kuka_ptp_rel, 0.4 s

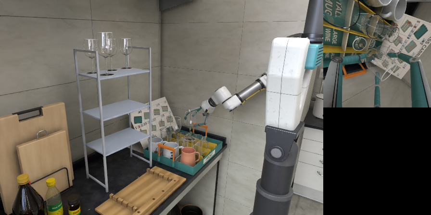R joints 53 72 -97 109 3 -42 95, 607 -398 207, 70 -8 -71, 70 -9 71, 72, tips 0 -40 199, 36 21 199, -39 23 199. Torso joints 546. Base. Camera -143 823 746, 60 -74 -31, -77 -63 1

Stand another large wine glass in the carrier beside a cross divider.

PTP_REL {A1 -3.10, A2 -0.45, A3 0.92, A4 -2.37, A5 -5.98, A6 1.61, A7 4.47}
GRIP(57.1)
SET_index({index_x 0.0, index_y 1.1, index_z -0.7})
